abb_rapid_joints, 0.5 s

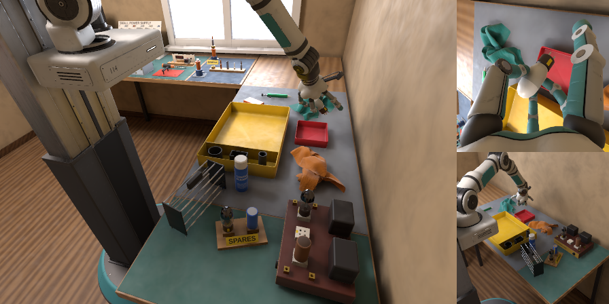R joints -27 71 70 -116 -22 -79, 690 415 155, 26 50 -83, -58 -60 -55, 31, tips 0 -22 145, 92 -29 144, 14 21 146, -13 19 145, -94 -30 144. Torso joints 871. Base. Camera 636 -552 632, -26 74 -62, 96 29 -6
MoveAbsJ [-27.0,71.0,69.9,-116.4,-21.8,-78.8], vmax, fine, tool0;
g_MoveTo 30.8;
Set_thumb [0.0,-21.8,144.9];
Set_index [92.2,-29.4,144.3];
Set_middle [14.2,20.7,145.9];
Set_ring [-13.0,19.3,145.3];
Set_little [-93.7,-30.2,143.7];
Set_torso [870.5];
Set_base [0.0,0.0,0.0];

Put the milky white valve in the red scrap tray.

MoveAbsJ [-29.0,74.8,64.2,-126.4,-21.0,-78.2], vmax, fine, tool0;
g_MoveTo 15.8;
Set_thumb [0.0,11.3,120.8];
Set_index [92.2,-29.3,144.4];
Set_middle [-2.7,-9.1,124.8];
Set_ring [3.1,-8.6,124.3];
Set_little [-93.6,-30.1,143.7];
Set_base [0.0,-0.2,0.0];
